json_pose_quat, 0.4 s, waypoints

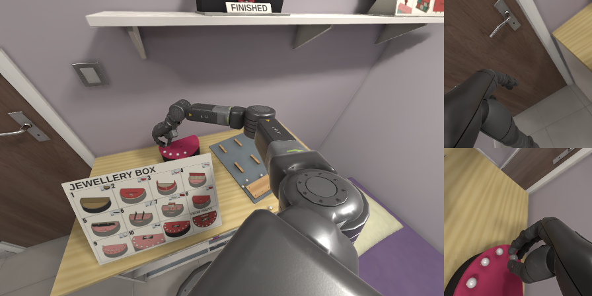R 615 -269 132, 13 -10 -99, 69 72 2, 6, tips 16 35 124, 25 55 126, 7 56 125, -10 42 59, -22 41 53. L 658 377 280, -1 0 -100, -89 45 1, 96, tips 15 13 123, 23 -104 125, 6 -106 126, -10 -40 66, -21 -39 59. Base. Head -47 43. Camera 63 -61 628, 47 -54 -70, -73 -68 2
{"right": {"position": [0.615, -0.269, 0.132], "rotation": [0.080, 0.371, 0.925, -0.020], "gripper": 0.006, "thumb": [0.016, 0.035, 0.124], "index": [0.025, 0.055, 0.126], "middle": [0.007, 0.056, 0.125], "ring": [-0.010, 0.042, 0.059], "little": [-0.022, 0.041, 0.053]}, "left": {"position": [0.658, 0.377, 0.280], "rotation": [0.004, 0.522, -0.853, -0.005], "gripper": 0.096, "thumb": [0.015, 0.013, 0.123], "index": [0.023, -0.104, 0.125], "middle": [0.006, -0.106, 0.126], "ring": [-0.010, -0.040, 0.066], "little": [-0.021, -0.039, 0.059]}, "base": [0.000, 0.000, 0.000], "head": [-0.826, 0.755]}

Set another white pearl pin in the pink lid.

{"right": {"position": [0.650, -0.252, 0.110], "rotation": [0.080, 0.394, 0.916, -0.018], "gripper": 0.000, "thumb": [0.017, 0.041, 0.122], "index": [0.024, 0.052, 0.125], "middle": [0.006, 0.053, 0.125], "little": [-0.021, 0.041, 0.053]}, "left": {"position": [0.658, 0.378, 0.280], "index": [0.023, -0.105, 0.125]}}
